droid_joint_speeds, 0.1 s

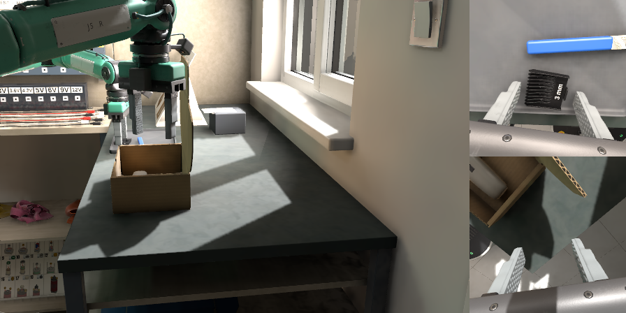R joints 110 48 -95 87 103 -100 -16, 632 -313 197, 0 1 -100, 83 -56 0, 60. L joints 102 62 -106 113 92 -82 42, 528 325 19, 1 0 -100, -14 -99 0, 68. Torso joints 480. Base. Camera 635 -1148 394, 17 94 -29, 99 -17 1

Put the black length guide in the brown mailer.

[0.00, 0.00, 0.00, 0.00, 0.00, 0.00, 0.00, 0.45, 0.00, 0.00, 0.00, 0.00, 0.00, 0.00, 0.08, 0.41, 0.001, 0.000, 0.000, 0.00]
